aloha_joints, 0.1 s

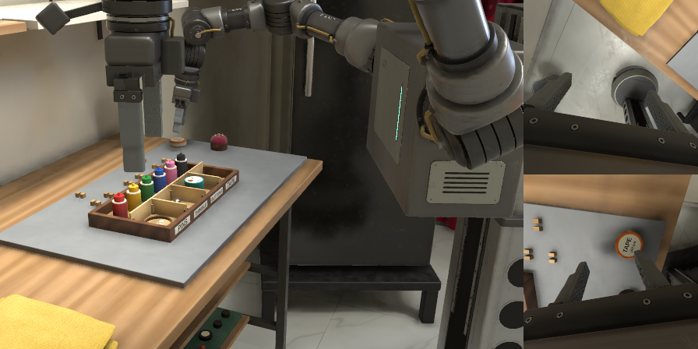R joints 111 54 -128 67 -65 16 -74, 589 -579 88, 18 0 -98, -3 -100 0, 68. L joints -29 147 36 88 -82 47 124, 499 406 353, 0 0 -100, 0 -100 0, 110. Torso joints 635. Camera 381 1012 549, -2 -93 -36, -100 1 2
[-0.511, 2.563, 0.627, 1.543, -1.430, 0.823, 2.173, 1.00, 1.937, 0.945, -2.230, 1.168, -1.135, 0.288, -1.286, 0.62, 0.635]

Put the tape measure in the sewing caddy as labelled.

[-0.509, 2.564, 0.625, 1.540, -1.432, 0.826, 2.169, 1.00, 1.851, 0.937, -2.171, 1.015, -1.137, 0.304, -1.386, 0.62, 0.634]
